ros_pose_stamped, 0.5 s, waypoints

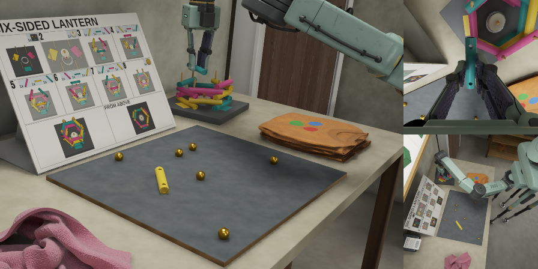R 769 -129 149, -1 0 -100, -68 -73 0, 16. Base. Camera 312 1091 415, 31 -89 -33, -93 -36 8
pose: {position: {x: 0.7694, y: -0.1291, z: 0.1493}, orientation: {x: 0.931, y: -0.365, z: -0.006, w: 0.000}}
gripper: {position: 0.0161}
base: {forward: 0.0000, left: 0.0000, turn_left: 0.000}

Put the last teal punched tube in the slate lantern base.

pose: {position: {x: 0.8086, y: -0.1727, z: 0.1334}, orientation: {x: 0.951, y: -0.308, z: -0.001, w: -0.001}}
gripper: {position: 0.0115}
